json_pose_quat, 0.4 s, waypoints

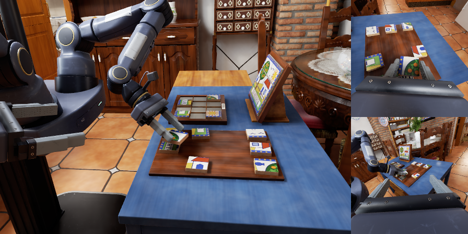R 323 -416 242, 64 74 -23, 73 -67 -14, 110. L 472 -128 77, 74 -29 -61, -36 -93 0, 55. Base. Camera 577 -806 435, -13 90 -41, 99 12 -5
{"right": {"position": [0.323, -0.416, 0.242], "rotation": [0.297, -0.735, -0.275, -0.544], "gripper": 0.110}, "left": {"position": [0.472, -0.128, 0.077], "rotation": [0.083, 0.881, -0.165, 0.436], "gripper": 0.055}, "base": [0.000, 0.000, 0.000]}

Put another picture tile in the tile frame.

{"right": {"position": [0.323, -0.417, 0.242]}, "left": {"position": [0.519, 0.027, 0.078], "rotation": [0.180, 0.819, -0.366, 0.404], "gripper": 0.046}}
